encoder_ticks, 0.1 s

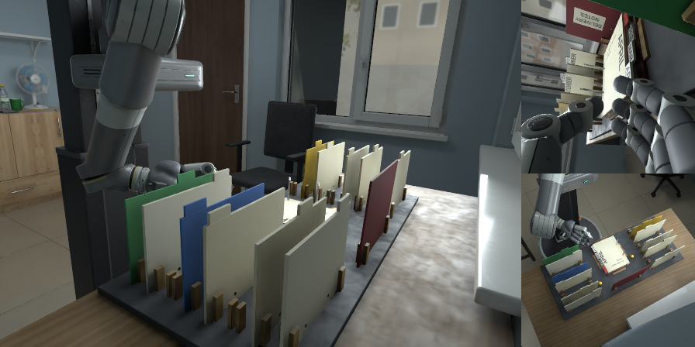R joints 32 94 -15 130 53 134 -98, 345 13 77, 77 61 -19, -2 -27 -96, 10, tips 0 -18 176, 30 15 178, 0 15 178, -30 15 178. Torso joints 887. Base. Camera 827 -574 342, -52 81 -27, 84 55 4
2412,3112,1878,3523,2647,3578,929,10,0,-18,176,30,15,178,0,15,178,-30,15,178,887,0,0,2048

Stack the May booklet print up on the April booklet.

2389,3057,1878,3568,2665,3563,912,10,0,-18,176,30,16,178,0,16,178,-30,15,178,887,0,0,2048
